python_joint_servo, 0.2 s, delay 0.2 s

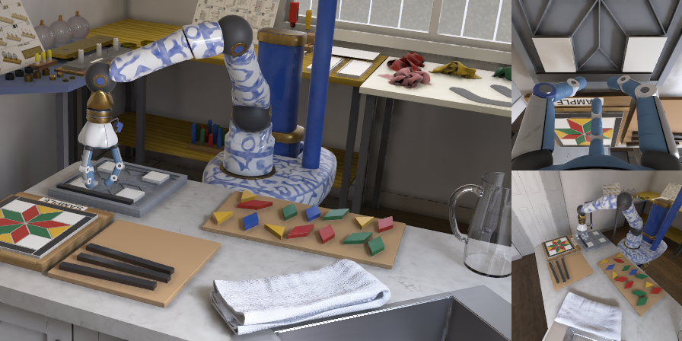R joints -12 39 -62 99 41 63 -121, 471 -244 64, 7 -1 -100, 52 85 3, 37, tips 0 -27 146, 23 13 147, -23 13 146. Torso joints 524. Base. Camera 1986 664 789, -88 -29 -36, -34 94 7
arm.servo_j([-0.212, 0.676, -1.080, 1.731, 0.717, 1.099, -2.118])
arm.gripper.move(0.037)
arm.move_thumb(0.000, -0.027, 0.146)
arm.move_index(0.023, 0.013, 0.147)
arm.move_middle(-0.023, 0.013, 0.146)
torso.move(0.524)
base.move(0.000, 0.000, 0.000)

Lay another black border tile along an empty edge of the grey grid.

arm.servo_j([-0.310, 0.717, -1.075, 1.585, 0.732, 1.172, -1.919])
arm.gripper.move(0.042)
arm.move_thumb(0.000, -0.029, 0.146)
arm.move_index(0.025, 0.015, 0.147)
arm.move_middle(-0.026, 0.015, 0.146)
torso.move(0.523)
